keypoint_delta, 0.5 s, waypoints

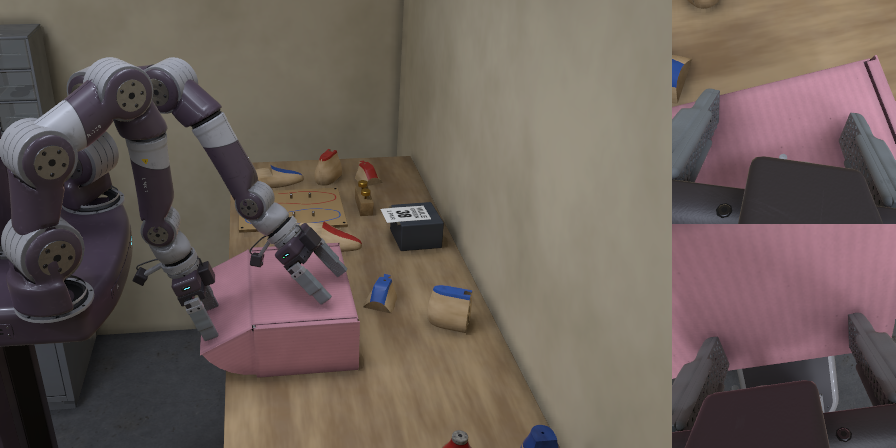R -247 859 1208, 32 95 4, 14 -1 -99, 94. L -8 808 1259, 67 71 -21, -31 1 -95, 94. Base. Camera 949, 0 47 88, 100 0 0

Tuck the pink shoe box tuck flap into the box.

R501501499498500507500501498 L500505500501500501500500501 B500500500
